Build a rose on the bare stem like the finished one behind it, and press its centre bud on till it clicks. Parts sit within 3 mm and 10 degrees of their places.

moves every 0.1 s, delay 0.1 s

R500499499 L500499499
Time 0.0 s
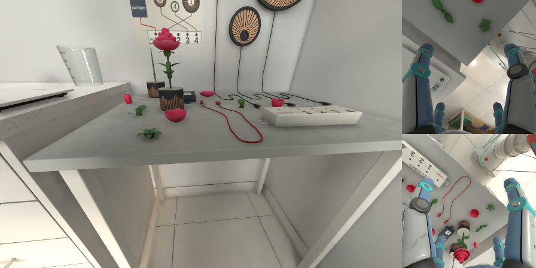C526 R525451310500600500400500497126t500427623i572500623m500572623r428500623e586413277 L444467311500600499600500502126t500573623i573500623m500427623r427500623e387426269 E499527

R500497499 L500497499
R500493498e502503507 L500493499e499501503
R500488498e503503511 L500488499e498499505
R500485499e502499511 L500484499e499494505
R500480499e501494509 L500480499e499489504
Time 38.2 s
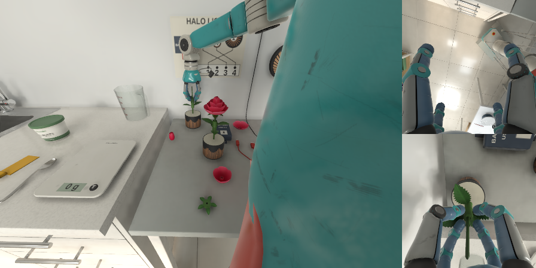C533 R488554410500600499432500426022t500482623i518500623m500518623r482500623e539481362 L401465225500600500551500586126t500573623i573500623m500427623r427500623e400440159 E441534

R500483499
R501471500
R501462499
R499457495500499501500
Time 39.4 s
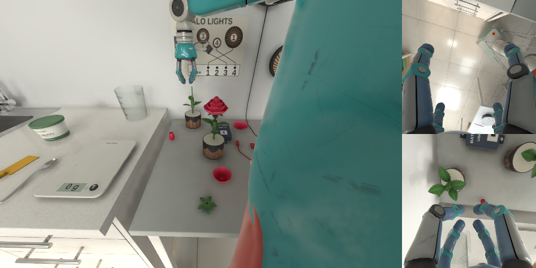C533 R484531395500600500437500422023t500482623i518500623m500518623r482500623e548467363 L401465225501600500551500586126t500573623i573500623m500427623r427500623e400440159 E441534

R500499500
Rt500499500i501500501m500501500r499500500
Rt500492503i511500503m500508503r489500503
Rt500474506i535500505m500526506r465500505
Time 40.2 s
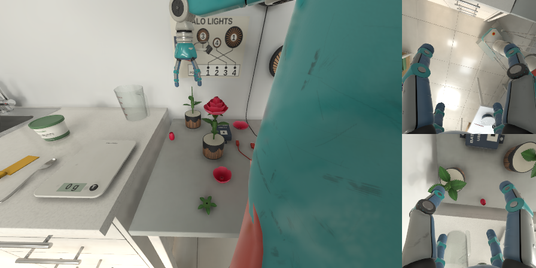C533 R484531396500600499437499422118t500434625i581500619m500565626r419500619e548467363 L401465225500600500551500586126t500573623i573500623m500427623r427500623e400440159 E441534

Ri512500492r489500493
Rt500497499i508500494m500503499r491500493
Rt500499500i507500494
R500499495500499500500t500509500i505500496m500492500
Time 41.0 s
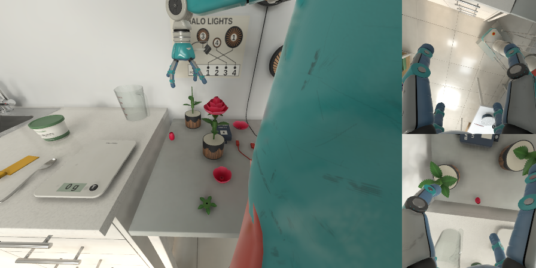C533 R482530384500600500441500419105t500441623i597500608m500559623r404500609e550466363 L401465225500600500551500586126t500573623i573500623m500427623r427500623e400440159 E441534

R489497447500493500500m500489500
R490500446500493500500t500505500m500489500
R492505446499493500500t500506500m500489500
R497511446499492500500t500507500m500488500
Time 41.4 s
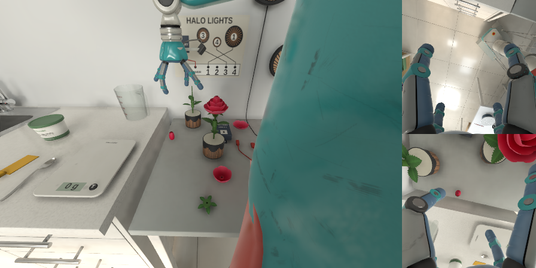C533 R477531362500600501450501414085t500448623i597500608m500546623r404500609e549465363 L401464225500600500551500586126t500573623i573500623m500427623r427500623e400440159 E441534

R502516448499492500500t500508500m500488500
R506522450500493500500t500508500m500488500
R510527453500493500500t500508500m500488500
R513529455499493500500t500510500m500492500
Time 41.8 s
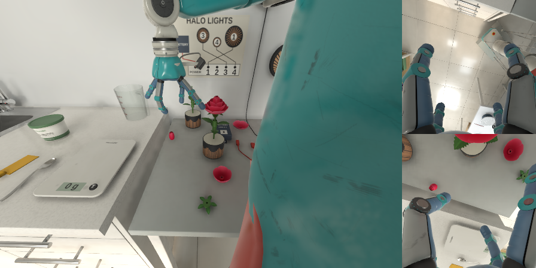C533 R479539342500600501458501409065t500456623i597500608m500535624r404500609e547468363 L401465225500600500551500586126t500573623i573500623m500427623r427500623e400440159 E441534

R514530457499493500500t500512500m500494500
R514530456500493500500t500512500m500496500
R515530456500493500500t500502499m500496499
R518530458500493500500t500504498i497500502m500490497r502500502
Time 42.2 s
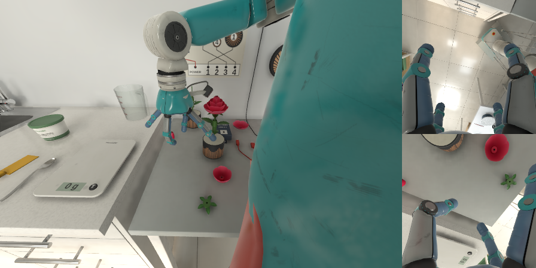C533 R486554321500600500470501405043t500470623i597500608m500527623r404500609e542481363 L401465225500600500551500586126t500573623i573500623m500427623r427500623e400440159 E441534

R523529460500493500500t500502500i499500500m500498500r500500499
R528527462500493500500t500506499i499500501m500495498r501500501
R532525464500493500500t500508498i498500502m500493497r503500502
R528523470500494500500t500500501i501500499m500503501r498500498
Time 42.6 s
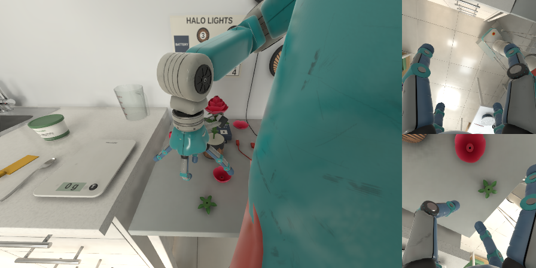C533 R495565307500600501478501402035t500473622i595500609m500522622r406500610e540491361 L401465225500600500551500586126t500573623i573500623m500427623r427500623e400440159 E441534

R519520480t500500501i501500499
R510515490500498500500r497500497
R504508496r497500497
Rm500502500r497500497
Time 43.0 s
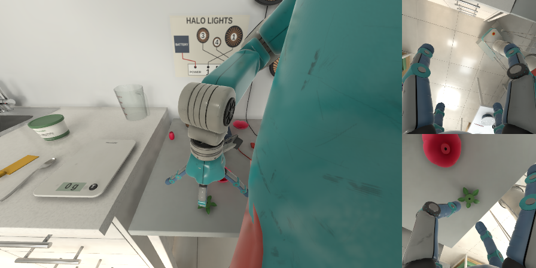C533 R502573300500600501484501401037t500474623i596500609m500524623r407500611e541501358 L401465225500600500551500586126t500573623i573500623m500427623r427500623e400440159 E441534

hold
Rr497500497
R501503501
R501513503
R501522503499501500500
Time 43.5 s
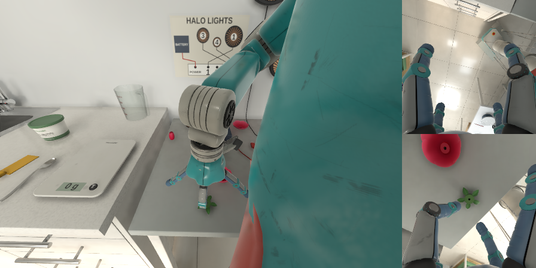C533 R502574300500600501484501401038t500474623i596500609m500526623r408500612e541501357 L401465225500600500551500586126t500573623i573500623m500427623r427500623e400440159 E441534

R501527502r494500495
R501526500
R501520500r497500497
R501513500r498500498
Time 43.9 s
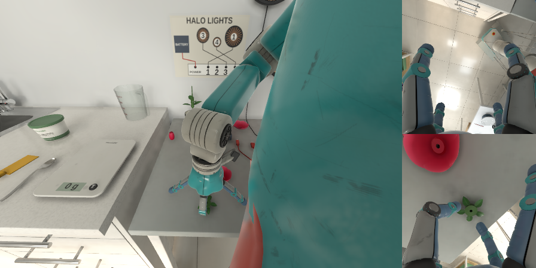C533 R502585301500600500483500402038t500474623i596500609m500526623r405500610e543506355 L401465225500600500551500586126t500573623i573500623m500427623r427500623e400440159 E441534

hold
Rr498500498
Rr497500497
hold
Rt500504500m500495500r498500498
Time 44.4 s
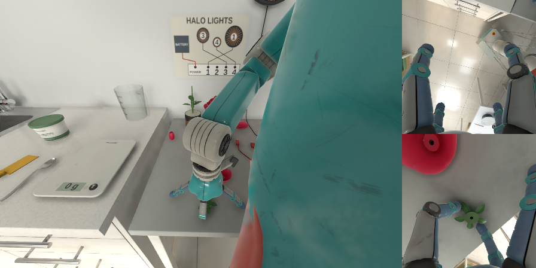C533 R502589301500600500483500402038t500474623i596500609m500526623r406500610e543508354 L401465225500600500551500586126t500573623i573500623m500427623r427500623e400440159 E441534

hold
Rt500504500
Rt500504500m500495500
Rt500504500m500495500
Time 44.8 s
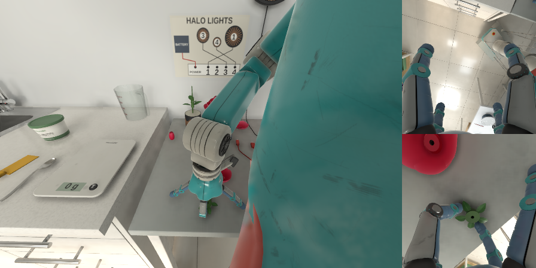C533 R502589301500600500483500402029t500478623i596500609m500521623r406500611e543508354 L401465225500600500551500586126t500573623i573500623m500427623r427500623e400440159 E441534

Rt500504500m500495500
Rt500505500m500495500
Rt500505500m500495500
Rt500505500m500497500
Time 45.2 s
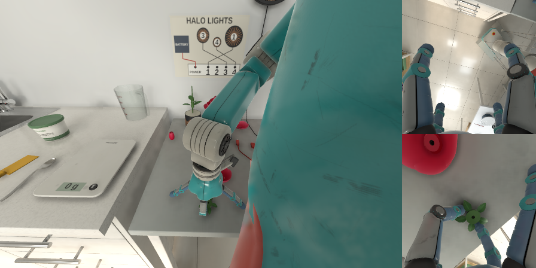C533 R502589301500600500483500402019t500484623i596500609m500516624r406500611e543508354 L401465225500600500551500586126t500573623i573500623m500427623r427500623e400440159 E441534

Rt500501499i499500501m500496498r498500498
R501494499i498500502r499500499
R501484499t500503499i497500503m500493498r500500499e498490504
R498472502t500504499i496500503m500495499
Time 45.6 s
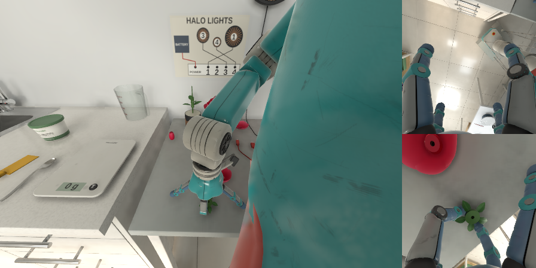C533 R503587301500600500483500402017t500484623i595500610m500515623r407500612e543508355 L401465225500600500551500586126t500573623i573500623m500427623r427500623e400440159 E441534

R493460506500501501500i496500503m500496499r499500499
R486454513500503500500
R477457522500504500500
R471463529500505500500
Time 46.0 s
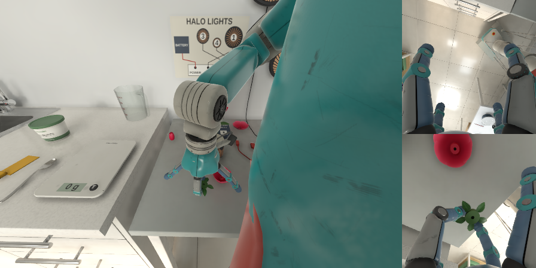C533 R496569307500600500479500402016t500485623i591500613m500514624r410500613e541494360 L401465225500600500551500586126t500573623i573500623m500427623r427500623e400440159 E441534

R471464533500505500500
R475465536500505500500
R481466540500506500500
R484466542500506500500
